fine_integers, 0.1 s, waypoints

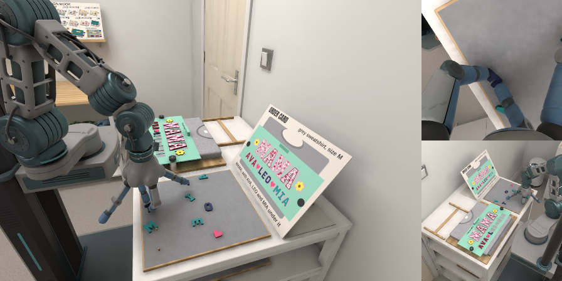R 277 -276 33, 0 0 -100, 38 -93 0, 20, tips 0 -19 158, 124 0 138, 0 19 158, -124 0 138. Base. Camera 307 -775 507, 26 83 -49, 96 -28 2
27686,-27620,3337,-30827,-6012,21,1967,0,-1944,15767,12403,0,13813,0,1924,15771,-12403,0,13814,0,0,0

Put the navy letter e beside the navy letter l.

27672,-27641,3059,-30822,-6056,-57,1996,0,-1951,15709,12413,0,13769,0,1913,15773,-12411,0,13770,13,2,0
